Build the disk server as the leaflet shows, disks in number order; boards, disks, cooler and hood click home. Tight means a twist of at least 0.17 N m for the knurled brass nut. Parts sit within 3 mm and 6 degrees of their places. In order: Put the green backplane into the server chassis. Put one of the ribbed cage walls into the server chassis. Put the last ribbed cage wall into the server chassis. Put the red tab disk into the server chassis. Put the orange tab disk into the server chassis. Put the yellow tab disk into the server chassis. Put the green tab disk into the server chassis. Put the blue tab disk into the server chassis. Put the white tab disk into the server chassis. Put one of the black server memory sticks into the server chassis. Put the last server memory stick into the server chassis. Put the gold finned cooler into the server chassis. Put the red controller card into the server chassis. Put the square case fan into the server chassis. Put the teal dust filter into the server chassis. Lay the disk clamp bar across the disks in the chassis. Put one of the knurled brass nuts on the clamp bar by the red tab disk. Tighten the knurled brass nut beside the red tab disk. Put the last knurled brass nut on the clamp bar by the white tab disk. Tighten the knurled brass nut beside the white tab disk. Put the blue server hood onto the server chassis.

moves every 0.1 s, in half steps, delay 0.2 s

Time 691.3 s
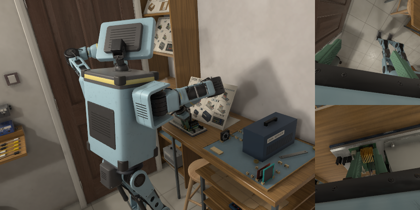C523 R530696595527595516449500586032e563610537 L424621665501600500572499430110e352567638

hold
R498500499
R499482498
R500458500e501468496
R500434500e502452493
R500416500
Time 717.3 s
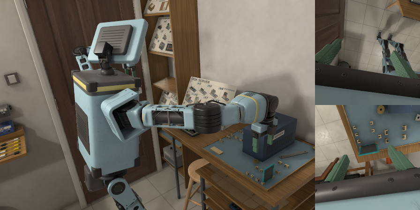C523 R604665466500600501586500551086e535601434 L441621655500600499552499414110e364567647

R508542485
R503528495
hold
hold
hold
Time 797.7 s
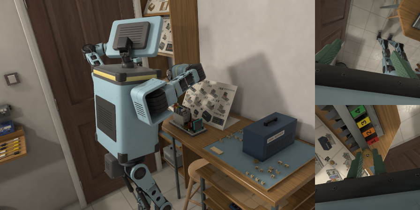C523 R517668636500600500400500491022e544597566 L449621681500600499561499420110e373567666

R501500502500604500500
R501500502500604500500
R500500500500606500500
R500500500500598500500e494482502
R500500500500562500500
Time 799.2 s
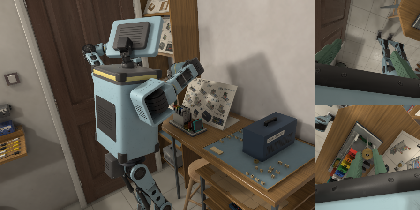C523 R517668636499600501521499598023e542590567 L449621681501600499561499420110e373567666

hold
R501500498500500500510
R501500498500500500507
hold
hold
R501494502
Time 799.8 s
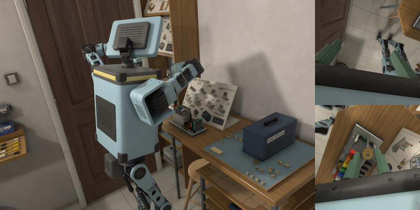C523 R517668636499600500524500597029e542590567 L449621681500600499561499420110e373567666

R501484502
R500482500500478500500
R500490500500438500500
R498498501500408500500
R500500500502400499500
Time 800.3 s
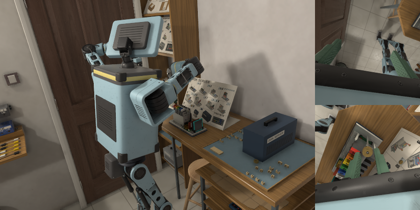C523 R517665636499600500518500598029e542589566 L449621681501600499561499420110e373567666

R500500500502400499500
R500500500500400500500
R500500500500400500500
R500500500502400499500
R500500500502398499500e502506499
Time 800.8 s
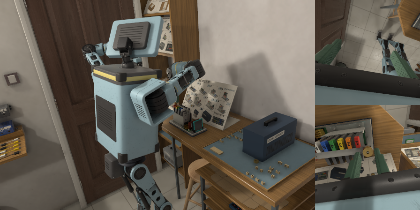C523 R517665636500600500426500568029e544594566 L449621681501600499561499420110e373567666

R500500500500398500500
R500500500500400500500
R500502500500400500500
R501500502502400499500
R500500500501400502500
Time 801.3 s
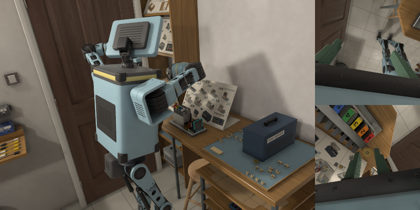C523 R517665636500600500402500479029e544596566 L449621681501600499561499420110e373567665

R500500500500398500500
R500500500502398499500
R500500500500400500500
R500500500500400500500
R502488493500422500500
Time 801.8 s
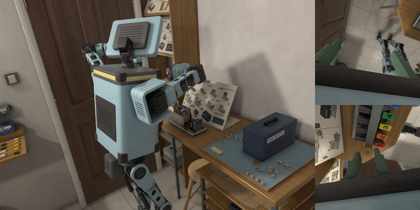C523 R517665636500600500453500412029e545599565 L449621681501600499561499420110e373567665

R513468478500462500500
R529464455501490498500e534466459
R547480429500496494500
R542494433500496492500
R521500465
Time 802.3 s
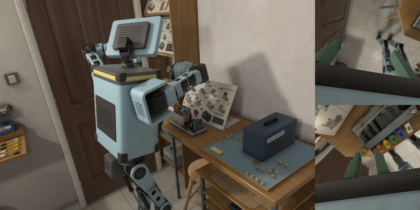C523 R520660631501600501506501400029e550596560 L449621682501600499561499420110e373567665

hold
hold
hold
hold
R524500460501498496500
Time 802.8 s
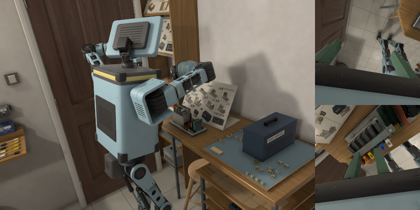C523 R525659622504600501508500400029e555594553 L449621682501600499561499420110e373567666

R549500422500496494500
R561500406500496492500
R559500405500496492503
R557498407500496492500
R558498409500496492500e529486403
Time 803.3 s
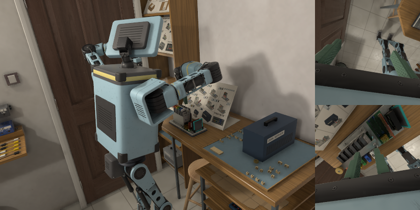C523 R536659606510600501510500401029e565592535 L449621681501600499560499420110e373567665

R558498409502496491500e522488399
R557500407502496491500e517496396
R557498407499496490500e510500394
R557500407499496490500e502506394
R558496409500496492500e494506388
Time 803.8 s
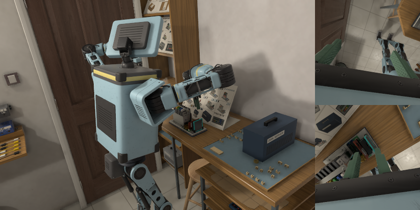C523 R552659581518598504514501401032e571590507 L449621681501600499561499420110e373567666

R557500407500496492503e488512387
R557500407500496492500e479518387
R558498409502496491500e469522388
R558496409501496489500
R557500407502496491500
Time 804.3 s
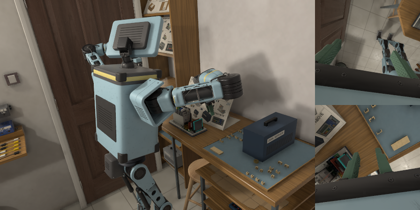C523 R566659558524597505518500402035e569593481 L449621681500600499561499420110e373567666

R558498409500496492500
R558498409500498492500
R558498409501498489500
R558498409501496489500
R558498409502496491500
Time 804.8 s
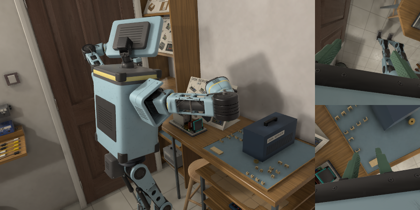C523 R584658530533594508522501402035e552604448 L449621681501600499561499420110e373567666

R557498407502496491500
R557498407502496491500e436532455
R557498412502496491500e449530464
R546506427502496491500e460526476
R537514444e470518483
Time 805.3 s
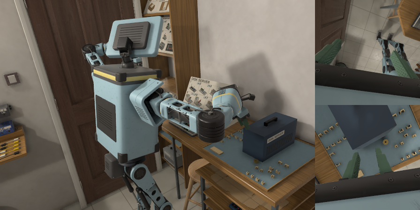C523 R599658505540591512526501404035e535613434 L449621681500600499561499420110e373568666

R521532465499498496500
R508542485499500498500
R503528495
hold
hold
